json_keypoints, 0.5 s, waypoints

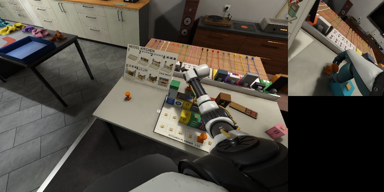R 497 -613 70, 0 0 -100, 70 -72 0, 28, tips 15 26 124, 24 69 126, 7 69 125, -9 41 57, -22 42 52. Base. Head -24 50. Camera 61 -36 695, 58 -26 -77, -41 -91 0
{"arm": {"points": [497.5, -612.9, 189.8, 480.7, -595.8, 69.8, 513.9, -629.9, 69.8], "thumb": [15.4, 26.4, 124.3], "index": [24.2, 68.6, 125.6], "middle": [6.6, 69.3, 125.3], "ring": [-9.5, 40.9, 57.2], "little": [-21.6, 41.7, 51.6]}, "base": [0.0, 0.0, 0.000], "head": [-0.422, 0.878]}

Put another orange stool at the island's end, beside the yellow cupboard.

{"arm": {"points": [479.1, -567.6, 279.9, 467.4, -555.7, 160.0, 490.0, -579.1, 159.9], "thumb": [16.3, 41.4, 120.3], "index": [23.2, 62.0, 123.9], "middle": [5.7, 62.0, 122.3], "ring": [-10.2, 42.7, 55.6], "little": [-21.4, 41.6, 51.4]}, "base": [0.0, 0.1, 0.000]}
